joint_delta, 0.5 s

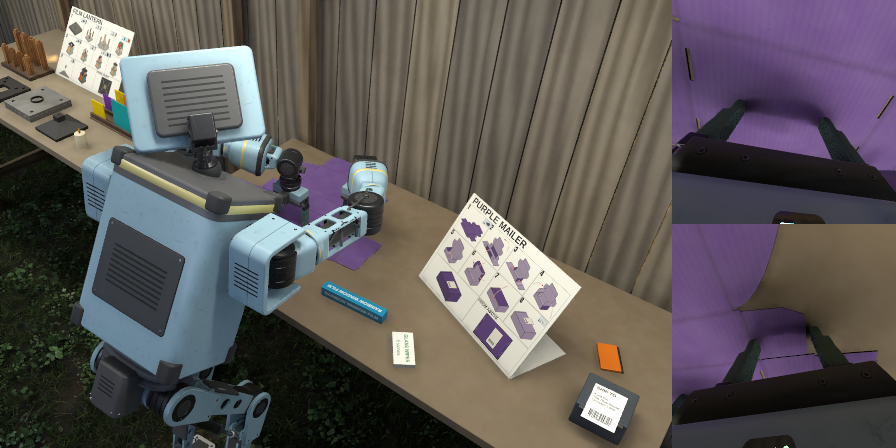R joints 113 12 -96 49 94 -79 35, 648 -116 17, -3 6 -100, 4 -100 -6, 70. L joints 112 19 -96 86 82 -81 66, 537 65 15, 2 0 -100, -2 -100 0, 103. Torso joints 371. Base. Camera -785 -965 1324, 66 42 -62, 57 -82 4

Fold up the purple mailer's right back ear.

R493492500485496506492500 L489498492492494508493501 B500500500
